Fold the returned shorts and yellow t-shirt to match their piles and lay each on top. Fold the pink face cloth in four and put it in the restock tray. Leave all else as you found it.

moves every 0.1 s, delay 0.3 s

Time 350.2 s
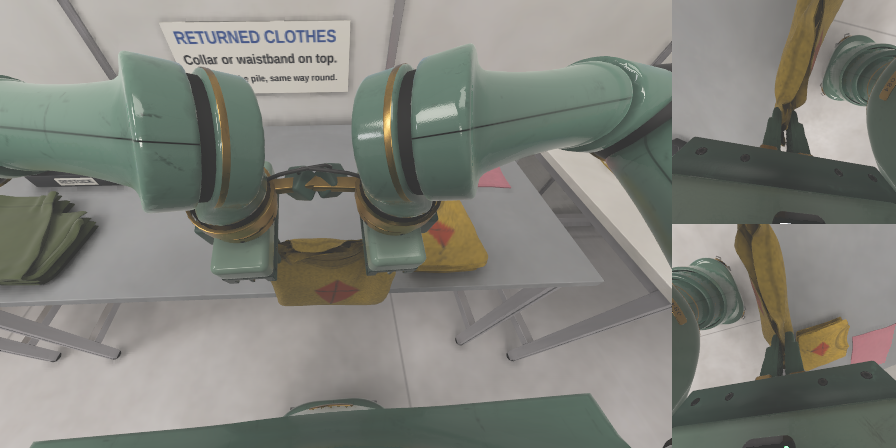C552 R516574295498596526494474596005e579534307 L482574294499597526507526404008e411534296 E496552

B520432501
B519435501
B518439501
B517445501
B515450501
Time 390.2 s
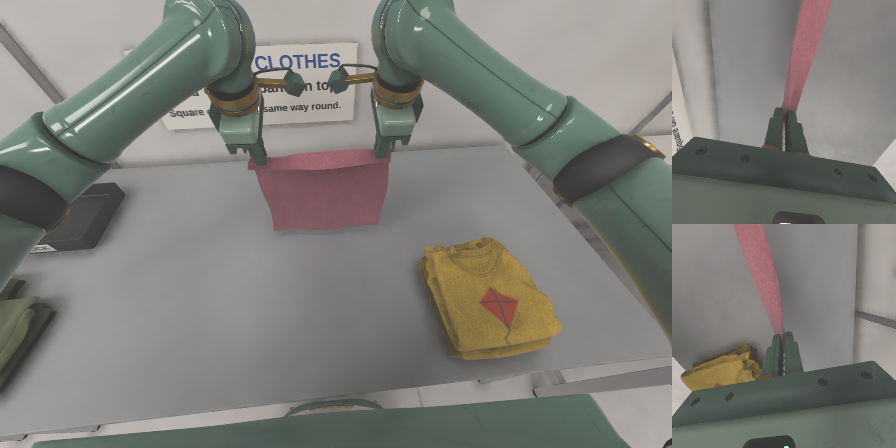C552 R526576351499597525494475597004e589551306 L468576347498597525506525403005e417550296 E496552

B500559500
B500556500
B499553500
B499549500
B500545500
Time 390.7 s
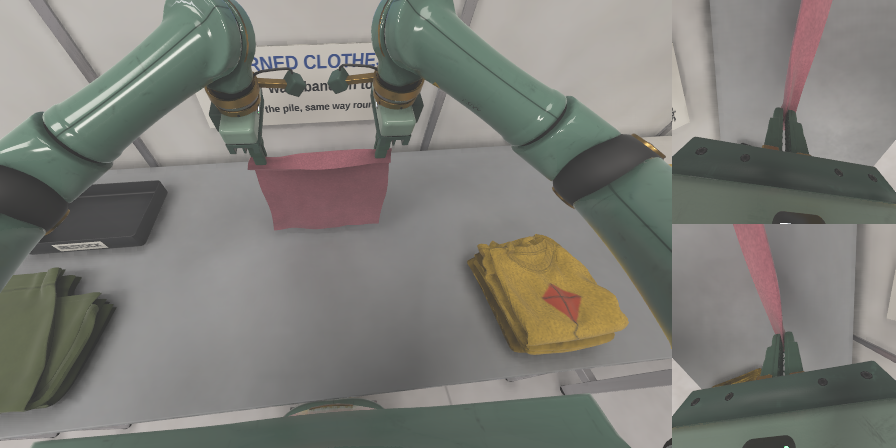C552 R526576351499597525494475597004e588551306 L468575347498597525506525403005e417550296 E496552

B500541500
B500537500
B500532500
B500527500
B500522500
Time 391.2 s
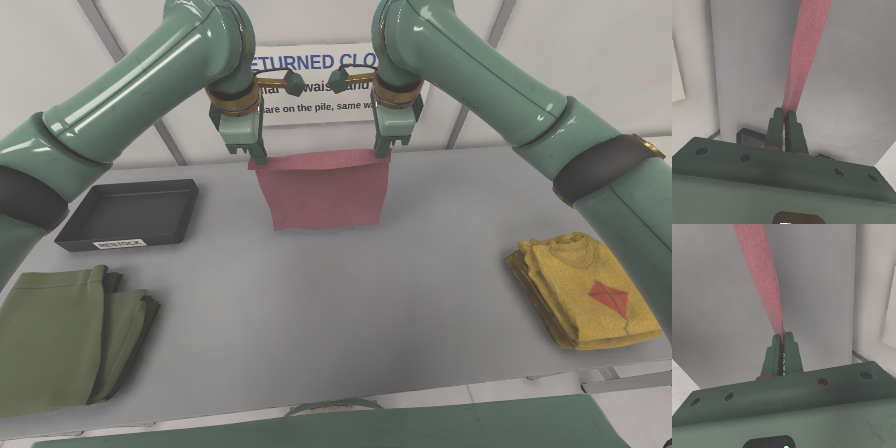C552 R526576351499597525494475597004e587551306 L468576347498597525506525403005e416550296 E496552

B500517500
B500512500
B500507500
hold
hold
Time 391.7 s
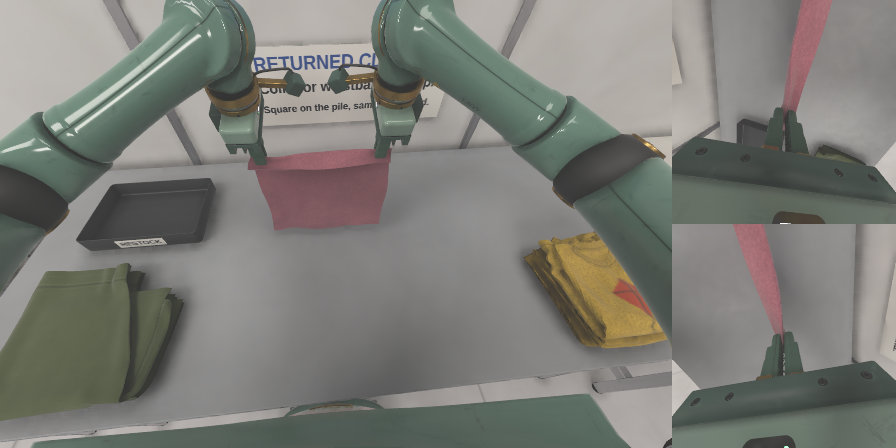C552 R526576351499597525494475597004e586551306 L468576347498597525506525403005e414550296 E496552

hold
hold
hold
R500500494 L500500494
R501500488 L501500488
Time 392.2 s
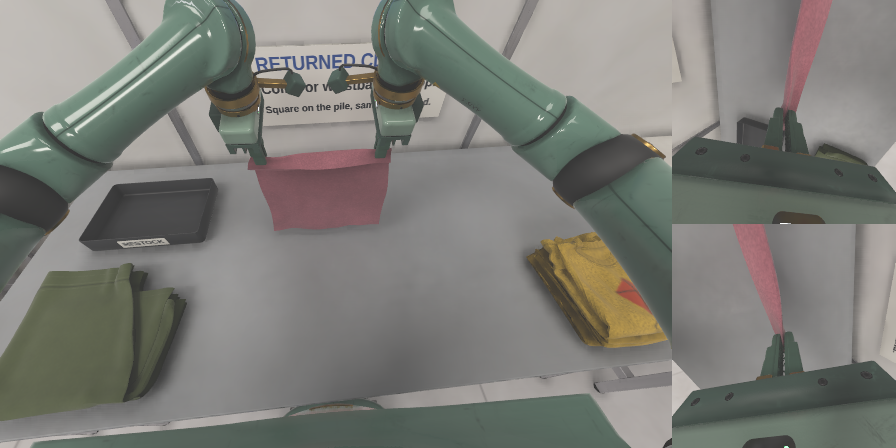C552 R526576351499597525494475597004e585551306 L468575347498597525506525403005e413550296 E496552

R502500482 L501500482
R502500478 L501500478
R502501476 L502501476
R502501475500500500500 L502502475
R502502475 L502503475
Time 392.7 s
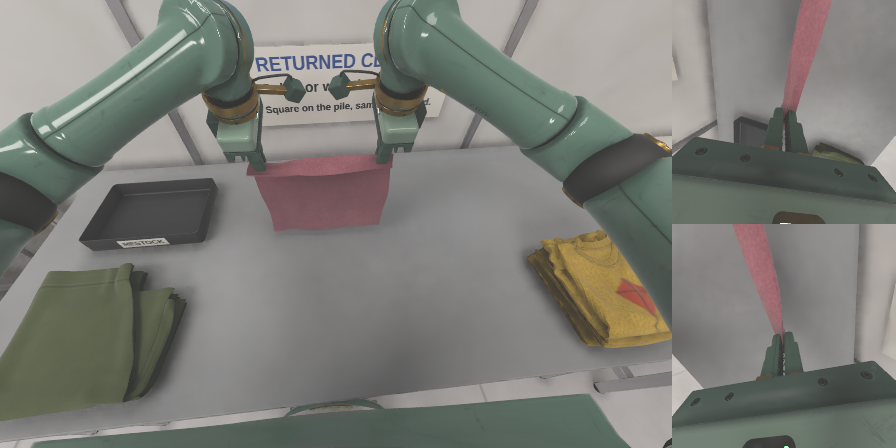C552 R526576346499597525494474596004e587551305 L468576342498597525506526403005e411550295 E496552

R502502476e509499497 L501503475500500500500
R502503475500500500500e508500497 L501503474
R502504473e508498497 L501504473
R502505472e507497497 L502505472
R502507472 L502506472
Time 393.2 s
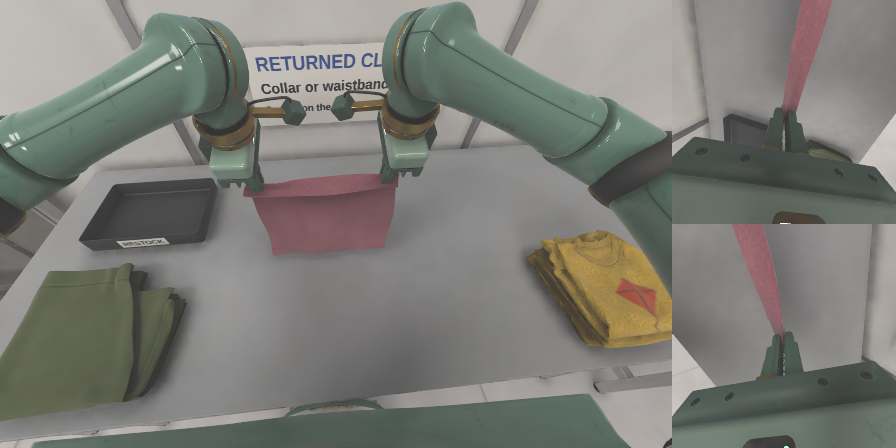C552 R527577333498597526494474596004e593549304 L469577330498596526506526404005e406548293 E496552

R502508476 L502508476e496504497
R502511483 L501511482
R501516492 L501516492
R500520500 L500520500
R499521506 L500521506
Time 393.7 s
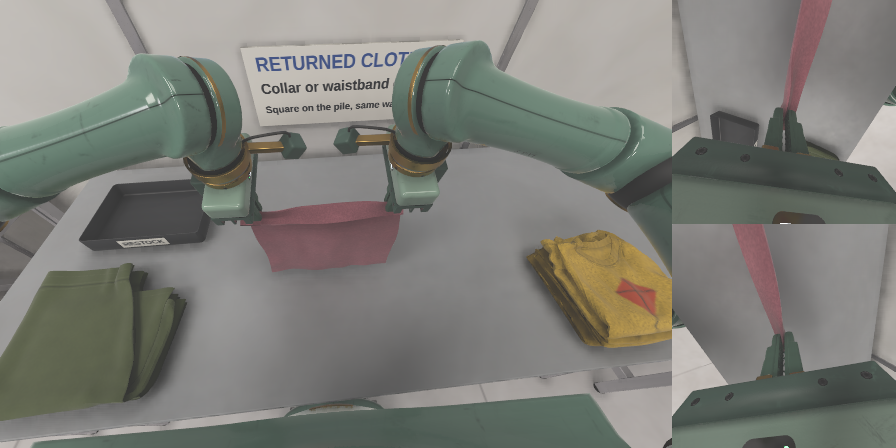C552 R528582319498597526494474596004e598549302 L470582316498596526506526404005e402549291 E496552

R499520509 L499520509
R499518513e496522495 L499518513499500499500
R499516517500500500500e495522496 L499516516
R499515520e494519496 L499515519
R499515520500500500500e493517497 L498515521
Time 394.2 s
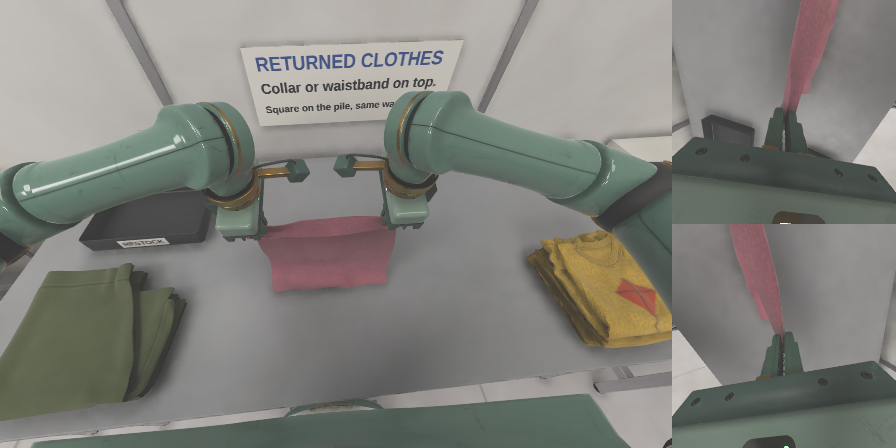C552 R527591322499597525494475597004e597556300 L470591318498597525506525403005e403556289 E496552

R498514520 L498514520500500500500
R498514519500500500500 L499515518499500500500e509517498
R499514518 L499515518
R499515518500500500500 L499516518
R499515518500500500500 L499515518500500500500
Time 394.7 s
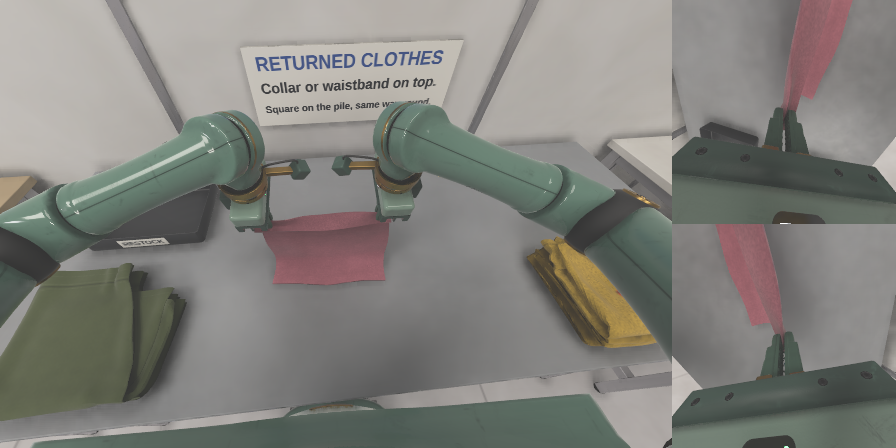C552 R527600332499597524494476597004e594566298 L469599328499597523506524403005e405565287 E496552

R498515518 L498515518
R498514518500500500500 L498514518499500500500
R498513517499500500500 L499513517
R499510514 L499510514
R499507510 L500507510
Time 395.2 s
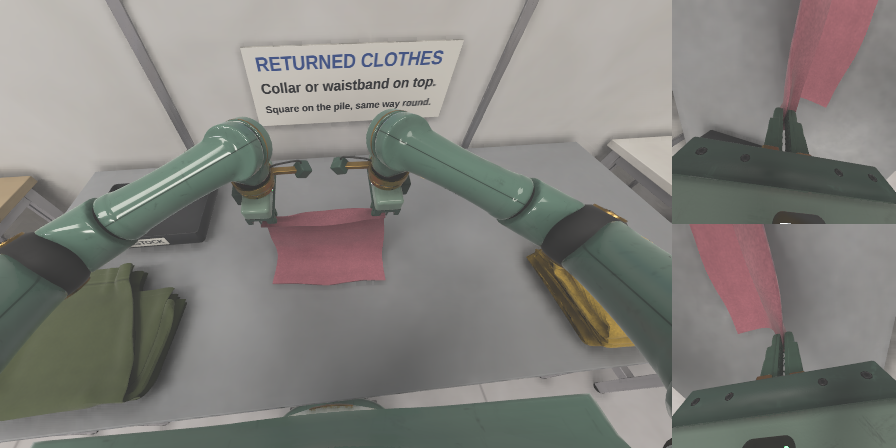C552 R526608342499598522494478597004e589572297 L469608338499598522506522403005e410572287 E496552

R500503505 L500503505
L500501502
hold
hold
L500499499
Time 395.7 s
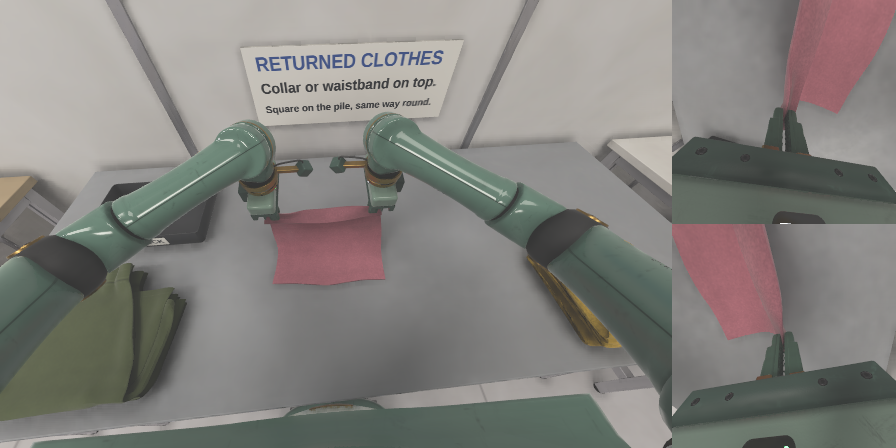C552 R526612347499598521494479598004e585575297 L468612344499598521506521402005e414574287 E496552

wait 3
R500502504 L500502504
R500505508 L500505509
R499509511 L500509512
R499511512500500501500 L500511513
R500512510e492508497 L500512511
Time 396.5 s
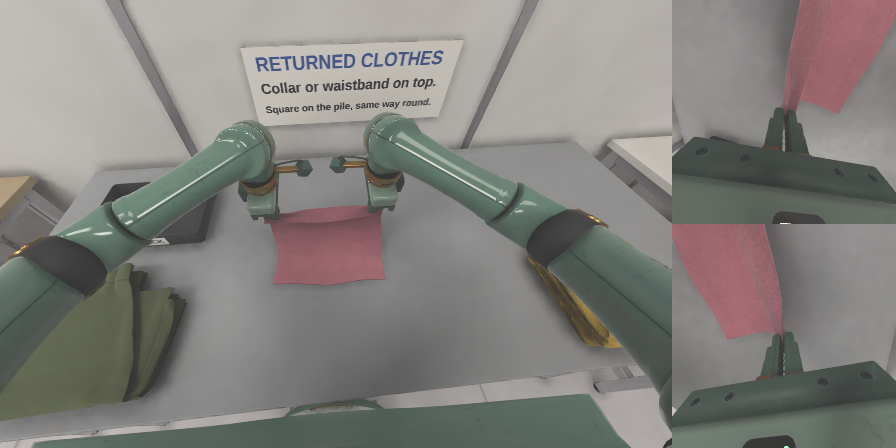C552 R526613348499598521494479598004e585575297 L468613344499598521506521402005e414574287 E496552

R500513507 L500512509
R500514504 L500513505
R500514502502500500500 L500514502
R500515497503500500500 L500514497502500501500
R500514493504499500500 L501514493504500501500
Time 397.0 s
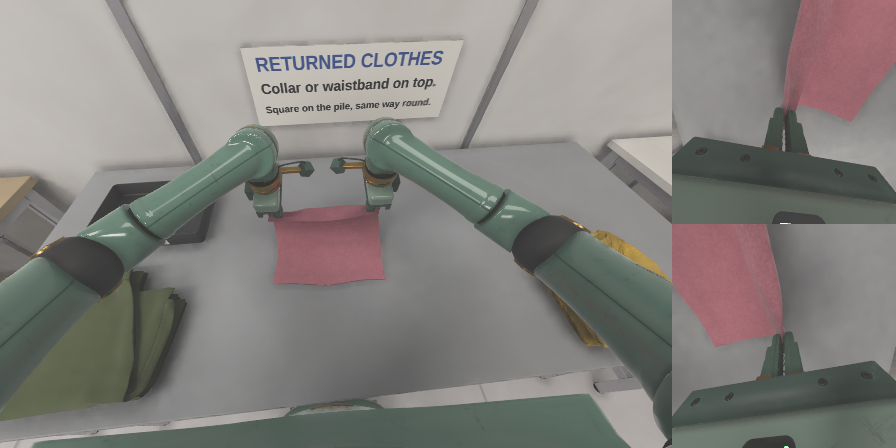C552 R526619353498598520494480598004e581578297 L468619350499598521506521402005e418576288 E496552

R501511489504500501500 L501511489504500500500e495513489
R501509487503500501500 L501509487503500500500
R501507485503500500500 L501507485503500500500
R501506484503500500500 L501506483503500500500
R501507483 L501507483503500500500
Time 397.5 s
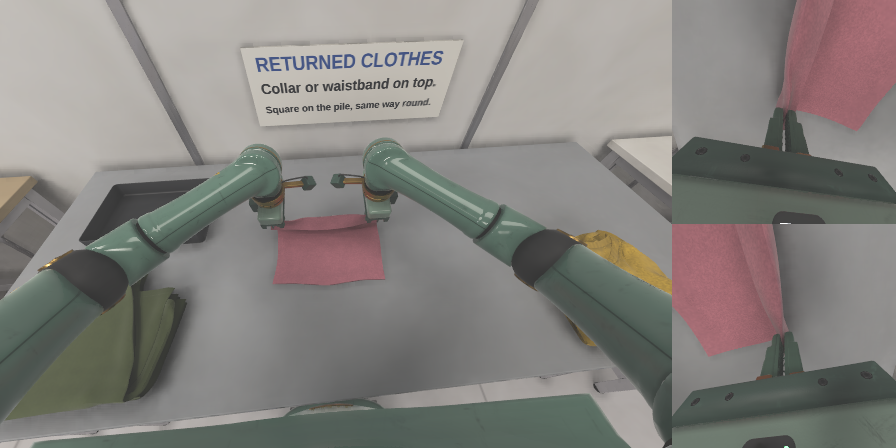C552 R526626352498597525494475597004e583582293 L469626349498597524506524403005e418581285 E496552

R501508484502500500500 L501507484
R501509484 L501508484501500500500
R501509485 L501509485
R501509485501500500500 L501510485501500500500
R502509486 L501509486
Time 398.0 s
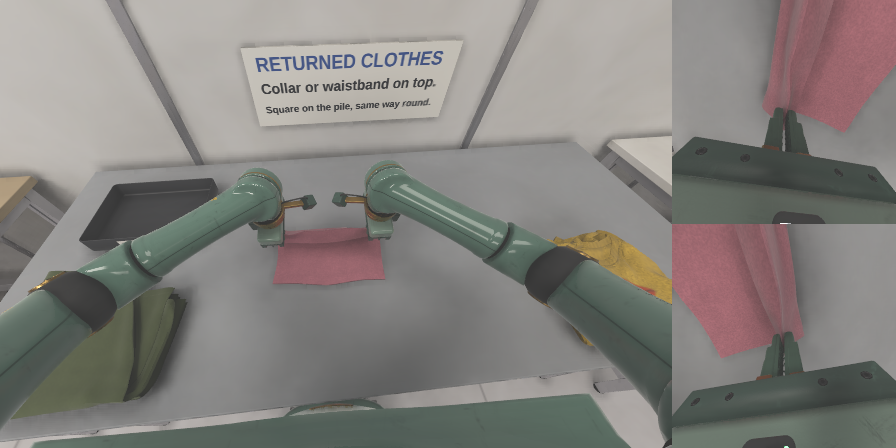C552 R527630344498596529494471596004e588586288 L469630341498596529506529405005e414585279 E496552

R501510486 L502510485499500500500
R501511486499500500500 L501510486
R501512486498500500500 L501512487498500500500
R501511488497500500500 L500511488497500500500
R501509491497500500500 L501510490497500500500
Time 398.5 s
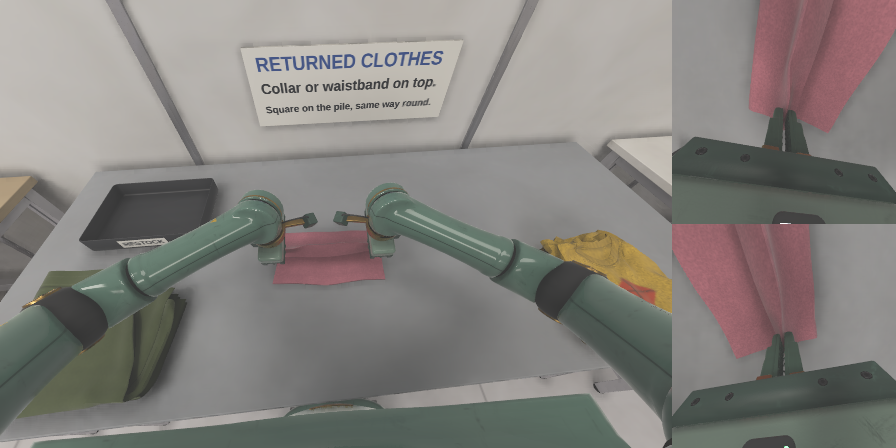C552 R527636335498595530494470595004e591590283 L470636333498595530506530405005e411589274 E496552

R501507493 L500507492498500500500
R500504495 L500504496
R500501498
hold
hold
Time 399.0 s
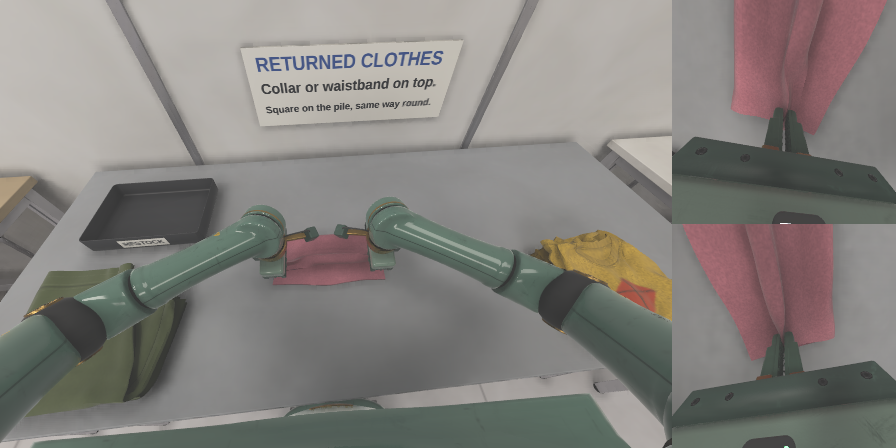C552 R527641331498597526494474596004e591592281 L470641328498597526506526404005e411591272 E496552

R501497502496500500500 L500496502496500499500
R501494505491500499500 L500493505491500499500
R501492508487500498500 L499491508487500499500
R501491509484500498500 L500491508484500499500
R501491507483500498500 L500491506483500499500
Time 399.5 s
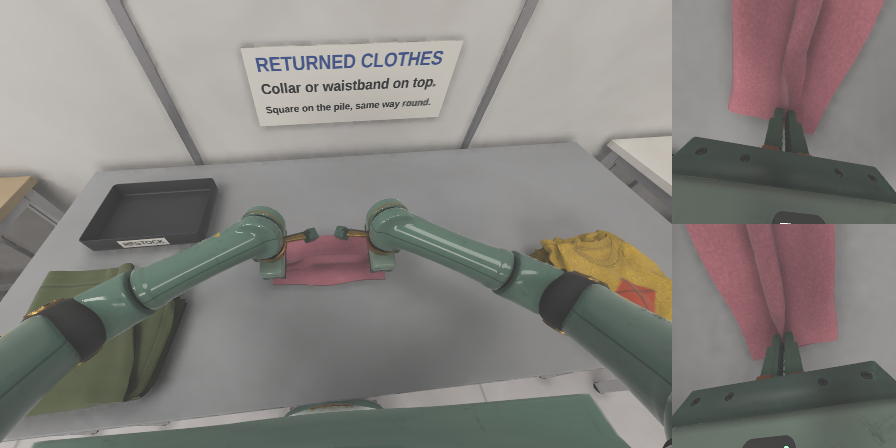C552 R527641331498597524494476597004e591591282 L470641328498597524506524403005e411591273 E496552

R501493504482500499500 L500493504482500499500
R501495502482500499500 L500497502482500499500
R501497500482501498500 L500498500482500499500
R501499499482500498500 L500499498482500499500
R502499498482500498500 L500499498482500499500
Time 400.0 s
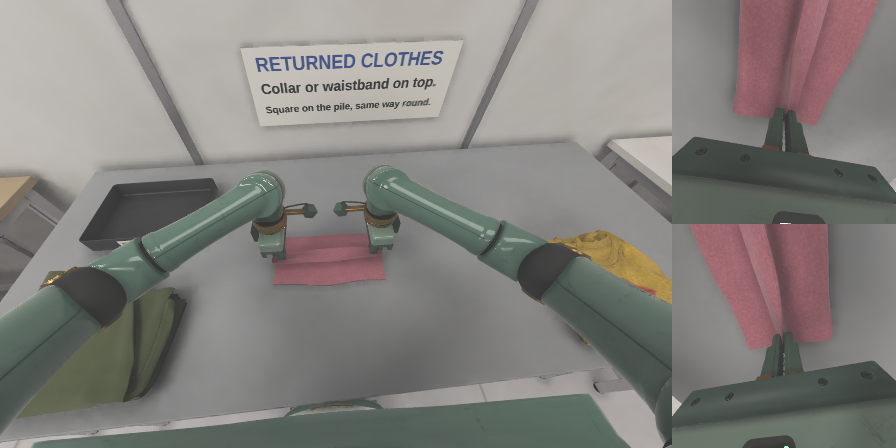C552 R528637334500600496493504600004e584585291 L470637331500600496507496400005e418584282 E496552

R501501496482500498500 L501502496483500499500
R501504494483500498500 L501504495484500500500
R501506494486500499500 L500506494486500500500
R501506495490501499500 L500506494490500500500
R501504496495500499500 L500504496494500500500
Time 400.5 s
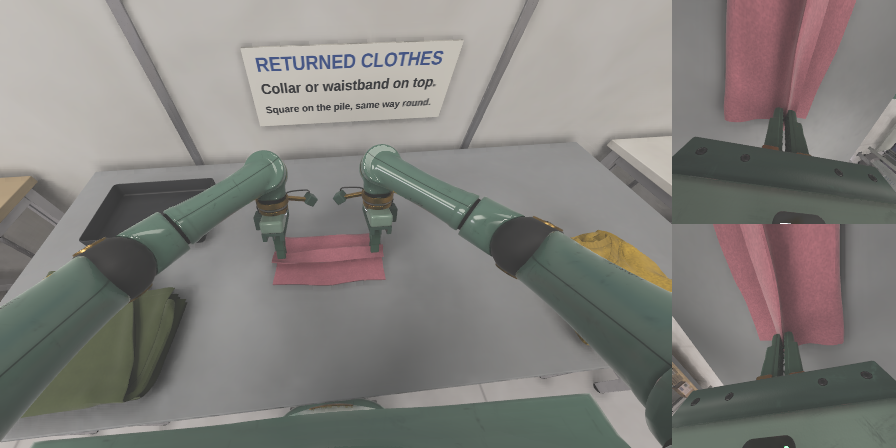C552 R528637333502593464494536593004e573579298 L470636330503593464506464407005e429578290 E496552

hold
hold
R500499500499500500500 L500500499
hold
hold
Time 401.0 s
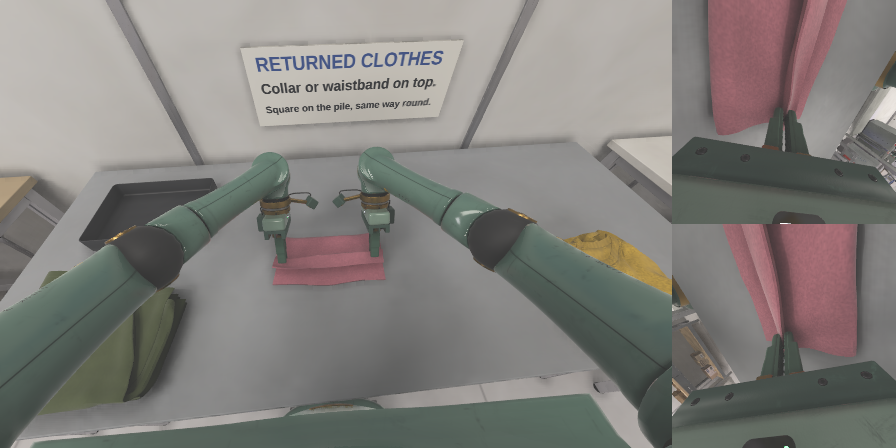C552 R528639331504587450494550586004e566577299 L470639328503586449506449414005e437576292 E496552

R501499499500500500536 L500499499500500500534
R501497497 L500496498
R500493495501500500500 L500493496501500500500
R500490495504500500500 L500490496505500500500
R500489496507500501500 L500489496507500500500
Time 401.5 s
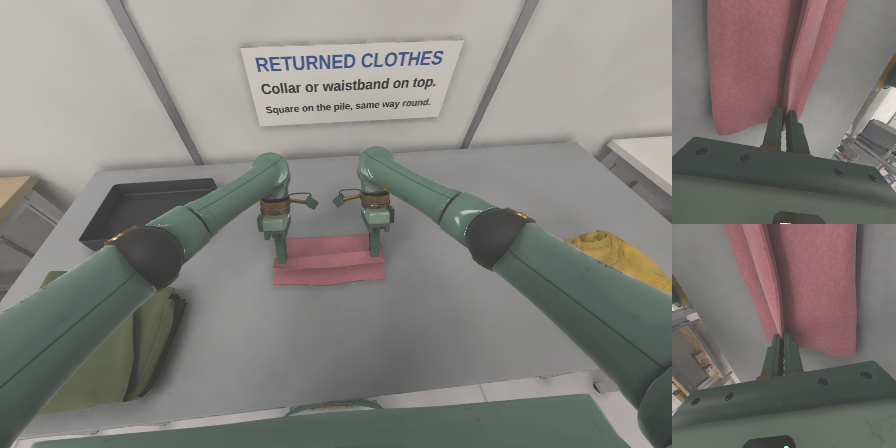C552 R529639331503586450495551586030e566577300 L470639328503586450506450414037e437577292 E496552

R500488497508500501500 L500488497508500500500
R500488499508500501500 L500487498508500500500
R500488500508501501500 L500488500508500500500
R500490500506500501500 L500490500506500500500
R500494500503500500500 L500494500503500500500
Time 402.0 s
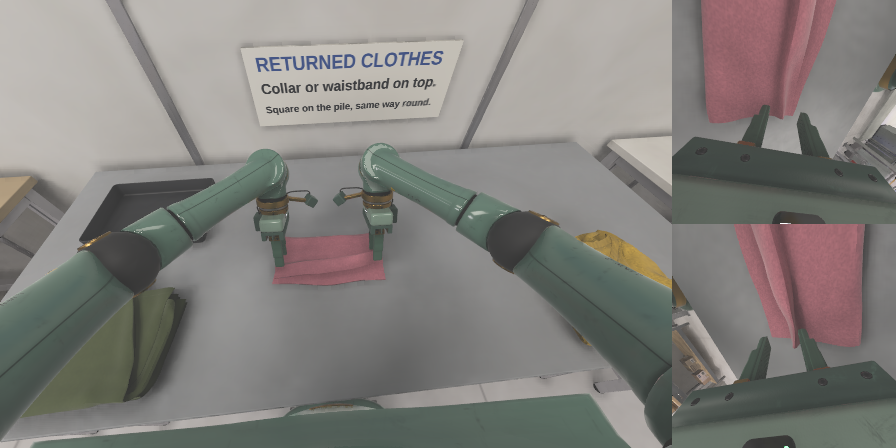C552 R528634330503590458494543590040e574577299 L470634327503591458506458410039e428577290 E496552

R500497500501500500500
hold
hold
R500500499
hold
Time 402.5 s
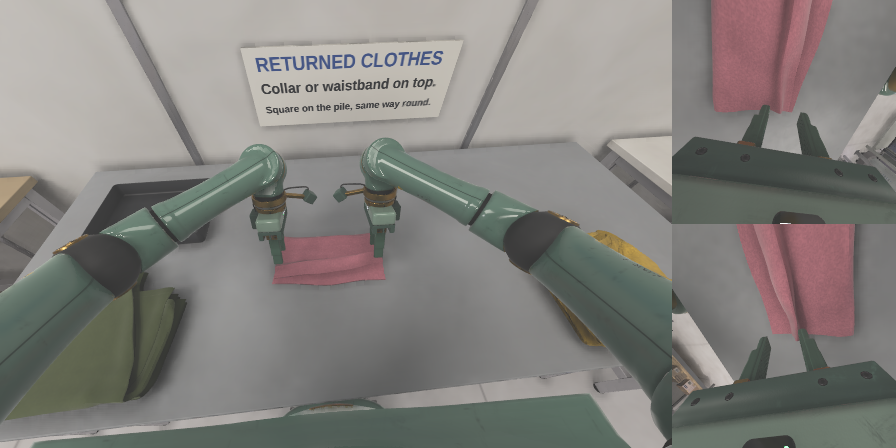C552 R528630330502594466494534594040e579577298 L470630327503594466506466406039e423577289 E496552

hold
R500500499
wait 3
R496500501503499500500 L504500500503500501504
R491500502507498501500 L507500500507499501500
R487501503510498501500e497510495 L510501500510499501500
R486502503512497502500 L512502501512498501500
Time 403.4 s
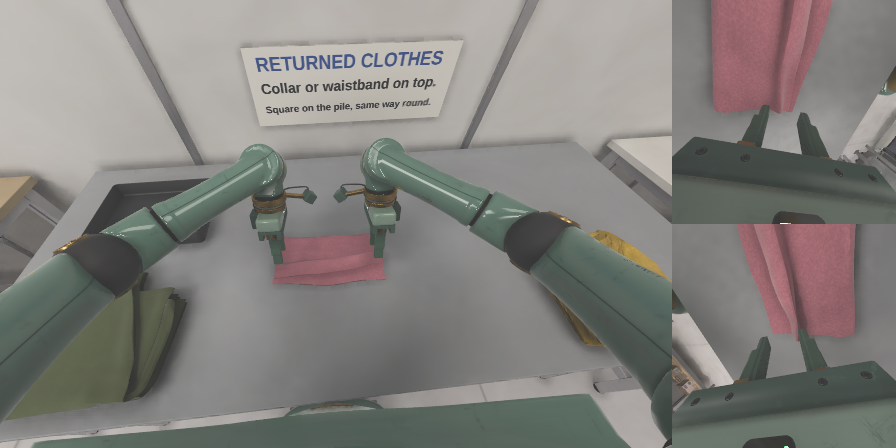C552 R528631330502594466494534594040e579577298 L470630327503594466506466406039e423577289 E496552

R485504504513497502500 L513504502514498501500
R486504504514496502500 L512504503514498501500e501513491
R486505504514496501500 L511505503514498501500
R487506503513497501500 L511507503513498501500
R489511502508498501500 L510512501508499501500
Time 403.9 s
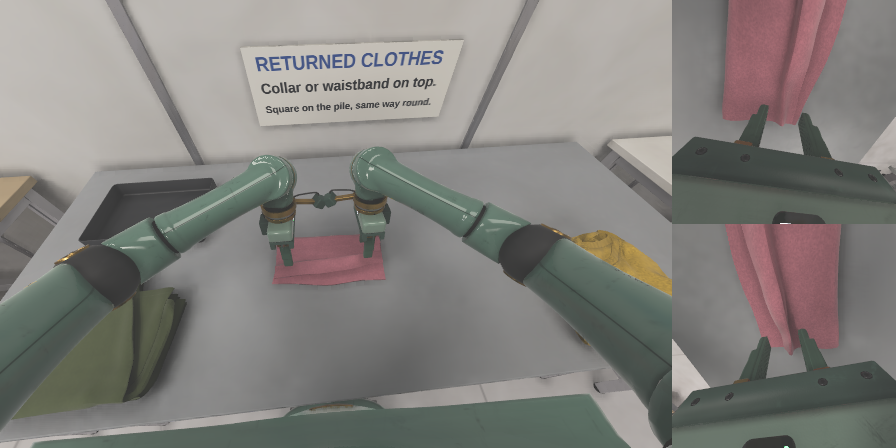C552 R521632332501599488488512599040e578582295 L477632328501599488509488401043e422582286 E496552

R491515501 L509515500
R495518500 L506517500
R498518499 L502517500
R500515499 L500514499
R500511500 L500509500
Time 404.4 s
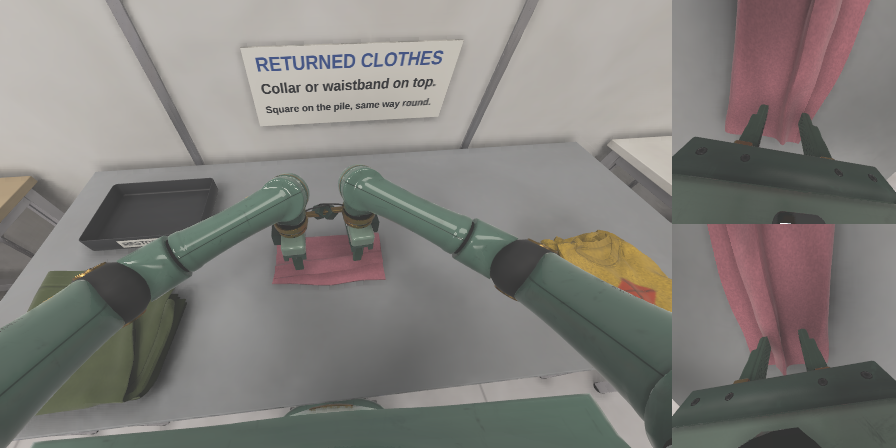C552 R516639333500600500485500599040e574587292 L481638329500600500511500401043e425587283 E496552

R500506500 L500505500
hold
hold
hold
hold
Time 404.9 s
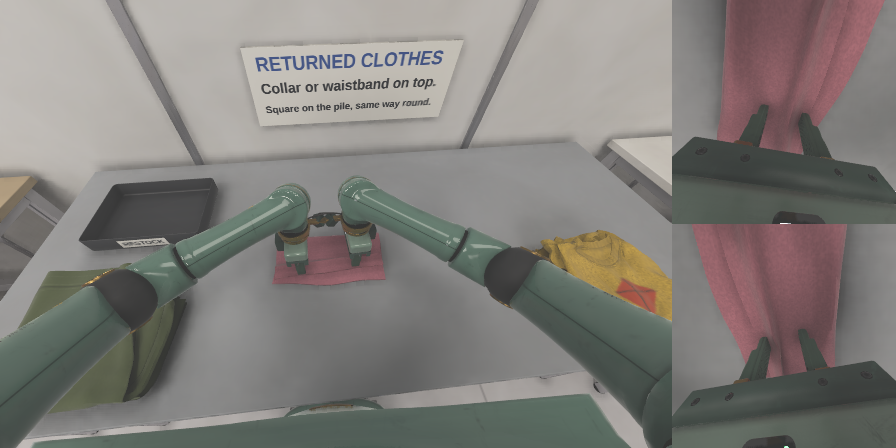C552 R516644333500600500485500599040e574589290 L481643329500600500511500401043e426588282 E496552

hold
R500501499 L500501499
hold
R500502500
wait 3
L500501500
hold
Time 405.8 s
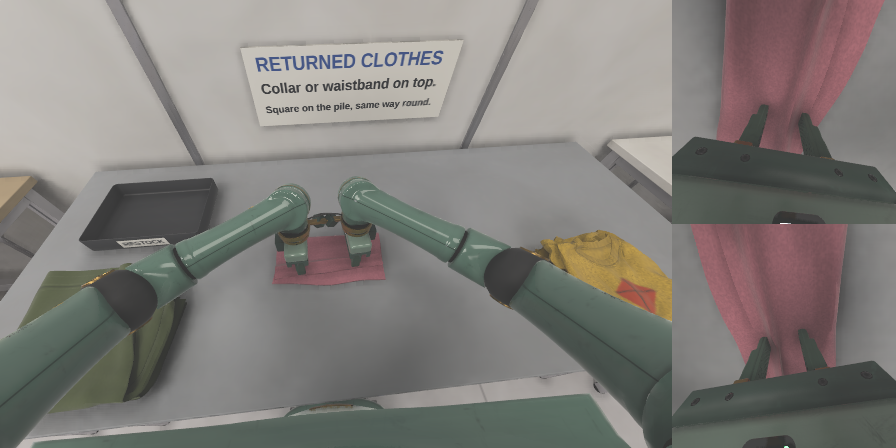C552 R516644333500600500485500599040e573589290 L481643329500600500511500401043e426588282 E496552

hold
R500501499500500500540 L500500499500500500532
R501501494500500500540 L500500496
R501501490500500500540 L500501492
R501501488 L501501491
R501501489 L501501492
R501501492 L500501494
R501502495 L500500496
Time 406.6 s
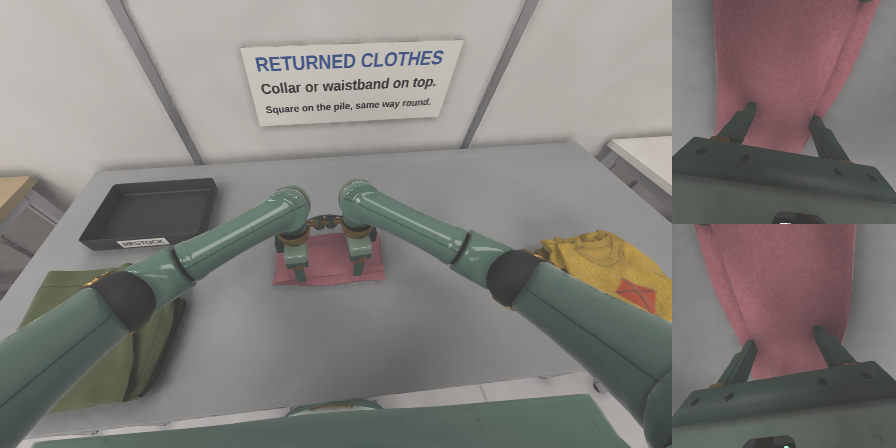C552 R516644331500600500485500599080e575589289 L481643327500600500511500401075e425589281 E496552

L500501498
R500501498
hold
hold
hold
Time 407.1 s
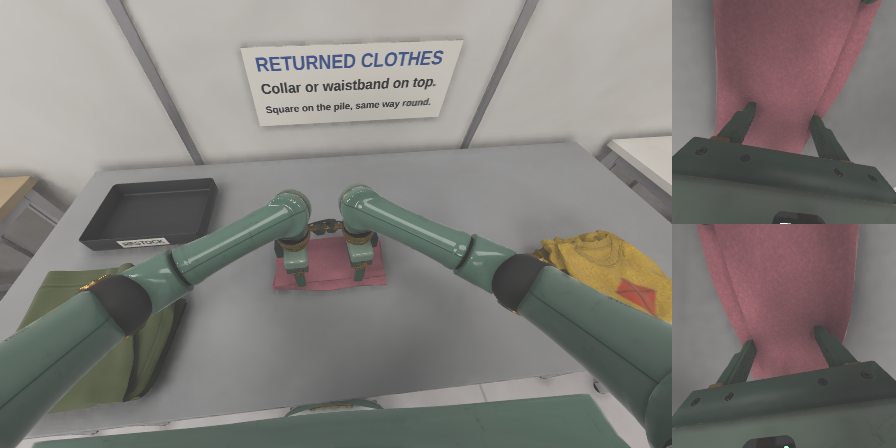C552 R516644328500600500485500599081e576590288 L482643325500600501511501401075e424589280 E496552

R500492499500501500500 L500491499500498500500
R500483499500502500500 L500482499500496500500
R501477499500504500500 L500478500500493500500
R503476499499506500500 L500480501499491500500
R506478498499507500500 L501484501499488500500
R510481497499508500500 L502488501500486500500
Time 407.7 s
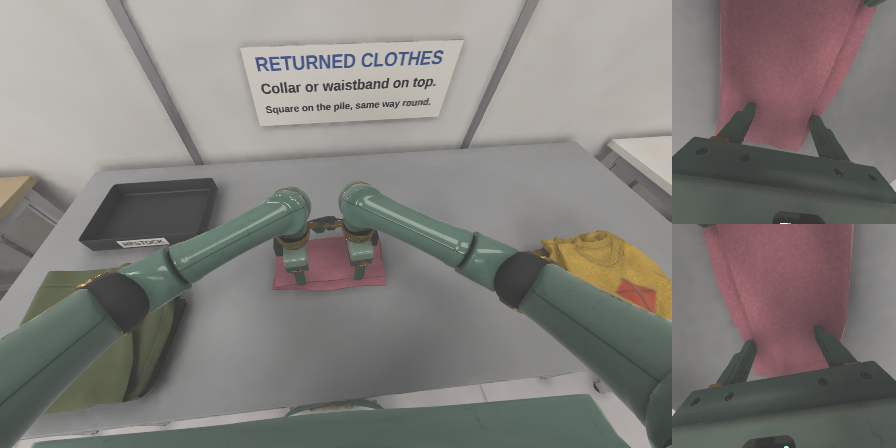C552 R516641328500600501486499599081e577589289 L482640325500600501514501401075e423588281 E496552

R515483496500509500500 L503490501500486500500
R519485495500509500500 L504490502500486500500
R523487494500508500500 L505492502500486500500
R525488493499508500500 L506493502500485500500
R526488492499509500500 L506494502499485500500
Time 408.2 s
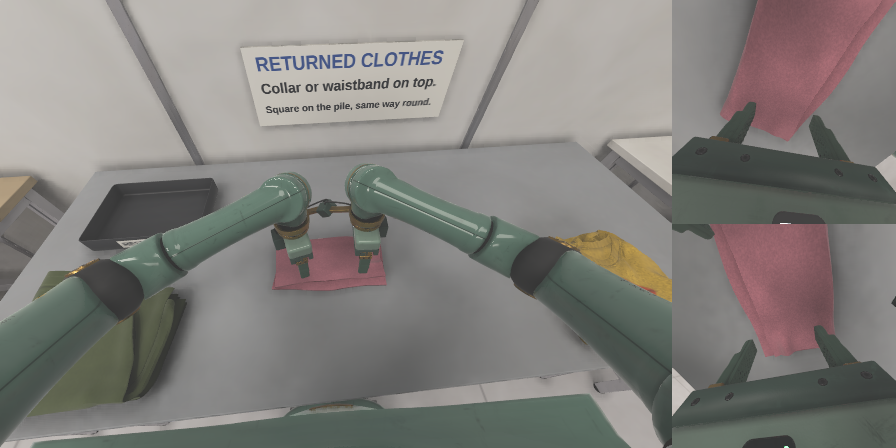C552 R520630327500600500500500600081e583584292 L482632325500600500535500406075e423584284 E496552

R527489492499509499500e525493493 L506495502499486500500
R527490491500508499500 L506496503500486500500
R525491491500508500500 L506496502500486500500
R523490492499508500500 L507497502500486500500
R521489492499508500500 L507498502500486500500
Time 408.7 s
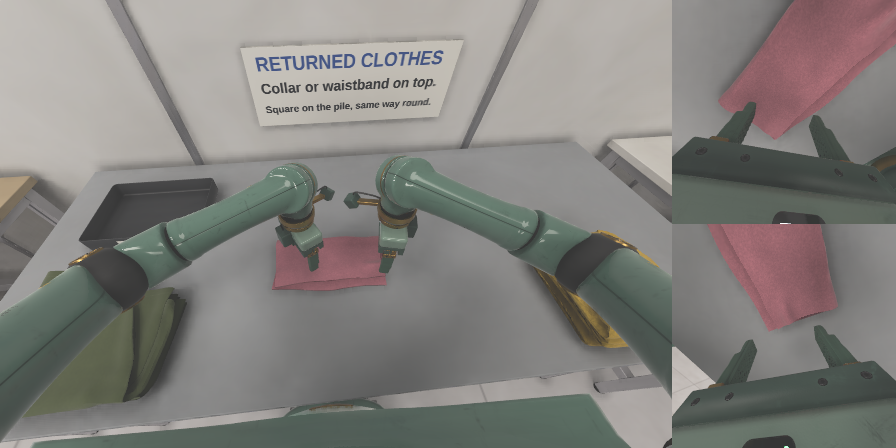C552 R533623323500600500515500599081e596579290 L485629327500600499558500419075e425581287 E496552

R519489492500508500500 L506499502501486500500
R518489492500508500500 L505500502500486500500
R517489491499508499500 L505500501500485500500
R517489491499508499500 L506500501500486500500e507501500
R516490491500508500500 L507500501500486500500
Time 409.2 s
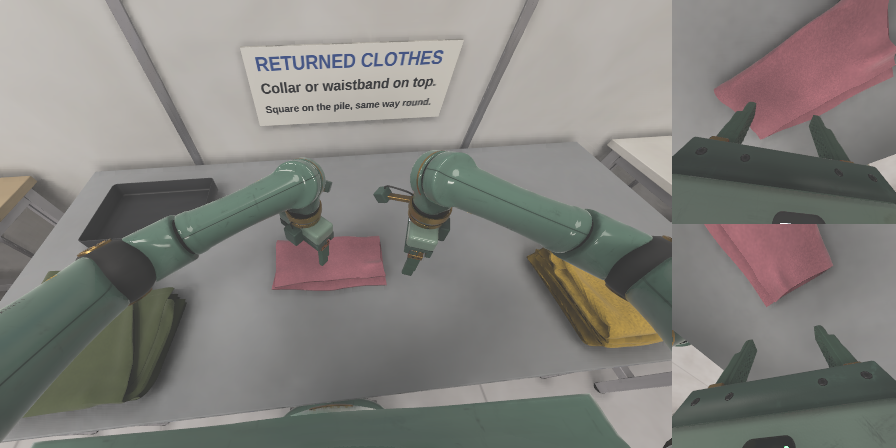C552 R546618318499600500531500595081e610573284 L489627328500600500579500438075e428579289 E496552

R516490491500508500500 L507501502500486500500
R516490491499508500500 L506501502501486500500
R515490491499508500500 L506501502500486500500
R514490490500508500500 L507501501500485500500
R515490490500508500500 L508502501500485500500
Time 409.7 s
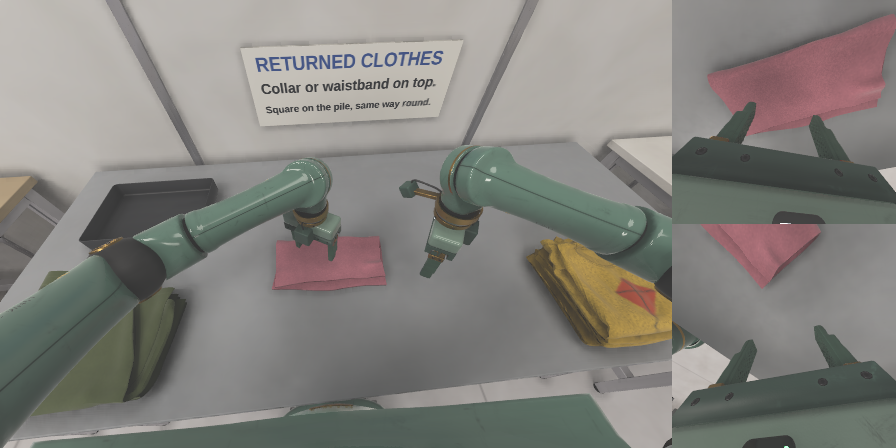C552 R554613314500600500543500590081e617568281 L492628329500600499591500459075e431580290 E496552

R515490490500508500500 L508503501500486500500
R514491490500508500500 L507503502500486500500
R513492490500508500500 L507503502501487500500
R512492490499507500500 L507504501501487500500
R509494491499506500500 L506504501500489500500
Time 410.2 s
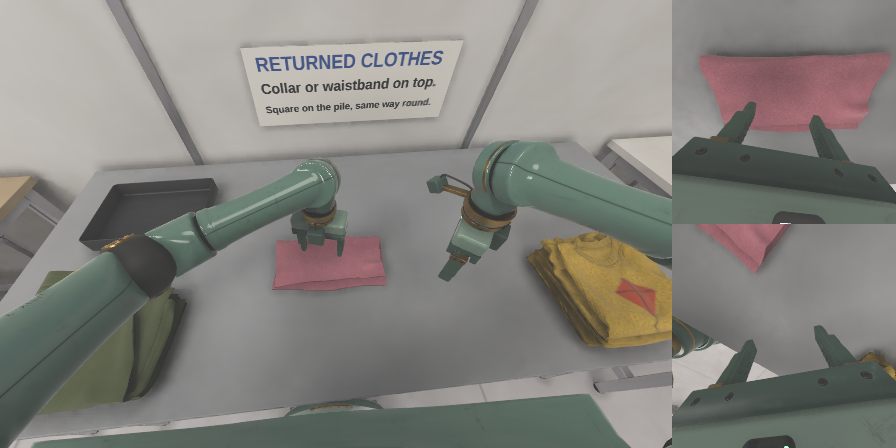C552 R561608310500600500556500583081e624562275 L495629330500600499599500484075e435579290 E496552

R507496493500505500500 L504503501500492500500
R504497496
hold
L500500499
hold
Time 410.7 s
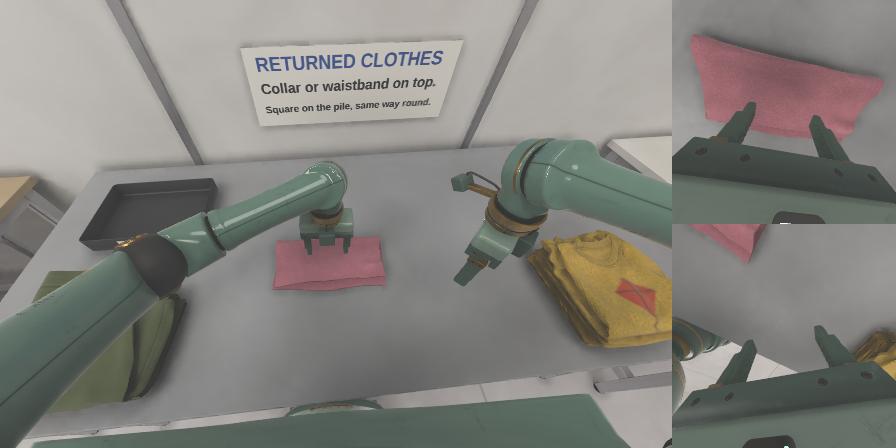C552 R567604305499600500566500575081e630557269 L499631331499600500600501506075e439579291 E496552

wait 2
L500504500500499500486
L500509500
L500513499
L500515499500500499500
L501515499
